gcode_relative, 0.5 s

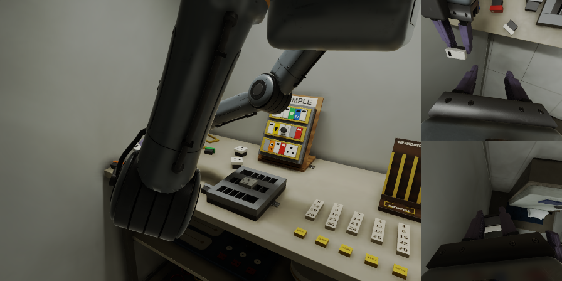R 525 16 160, 13 88 -46, -95 -3 -32, 35. L 411 47 198, 37 0 -93, -93 0 -37, 60. Base. Camera -105 532 500, 55 -76 -35, -81 -58 -1

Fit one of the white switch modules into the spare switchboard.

T1 G91 G1 X-81.8 Y22.1 Z-12.2 A11.6 B-3.2 C1.8 S24.8
